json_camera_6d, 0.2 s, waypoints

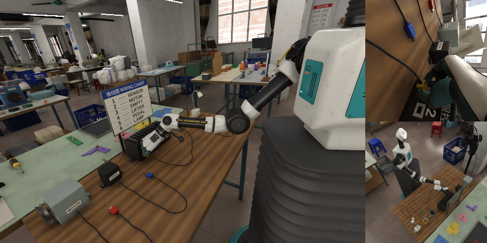R -188 170 880, -44 62 65, -53 40 -74, 5, tips 18 33 123, 16 61 125, 6 45 63, -11 43 56, -22 42 51. Base. Camera 563, -9 -90 -43
{"arm": {"position": [-0.188, 0.170, 0.880], "rotation": [0.722, 0.675, -0.151, -0.533, 0.403, -0.744], "gripper": 0.005, "thumb": [0.018, 0.033, 0.123], "index": [0.016, 0.061, 0.125], "middle": [0.006, 0.045, 0.063], "ring": [-0.011, 0.043, 0.056], "little": [-0.022, 0.042, 0.051]}, "base": [0.000, 0.000, 0.000]}

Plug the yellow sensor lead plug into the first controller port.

{"arm": {"position": [-0.195, 0.163, 0.888], "rotation": [0.714, 0.685, -0.145, -0.538, 0.403, -0.740], "gripper": 0.000, "thumb": [0.020, 0.063, 0.110], "index": [0.022, 0.030, 0.110], "middle": [0.006, 0.045, 0.063], "ring": [-0.011, 0.043, 0.056], "little": [-0.021, 0.041, 0.051]}, "base": [0.000, 0.000, 0.000]}
